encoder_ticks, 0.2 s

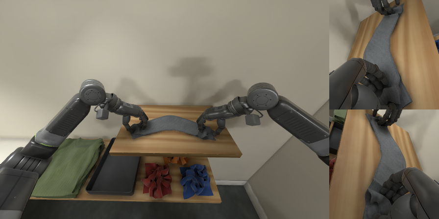R joints 68 58 -48 115 94 -78 -9, 409 -187 352, 1 1 -100, 47 88 2, 36, tips 15 21 124, 21 72 125, 4 72 125, -12 72 121, -28 74 110. L joints 63 40 -39 111 84 -89 -6, 427 122 353, 1 -2 -100, -42 91 -2, 36, tips 15 -21 124, 21 -72 125, 4 -72 126, -13 -73 121, -28 -75 109. Torso joints 394. Base. Head 0 35. Camera 80 -1 703, 81 0 -58, 0 -100 0
2820,2709,1499,3360,3120,1165,1951,36,15,21,124,21,72,125,4,72,125,-12,72,121,-28,74,110,2759,2503,1605,3311,3002,1038,1979,36,15,-21,124,21,-72,125,4,-72,126,-13,-73,121,-28,-75,109,394,0,0,2048,2049,2451

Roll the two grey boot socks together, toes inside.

2818,2716,1502,3361,3124,1166,1945,36,15,20,124,21,72,125,4,73,125,-12,72,121,-28,74,109,2757,2508,1608,3313,3005,1038,1977,36,15,-21,124,21,-73,125,4,-72,126,-12,-72,121,-27,-75,110,394,0,0,2048,2049,2451
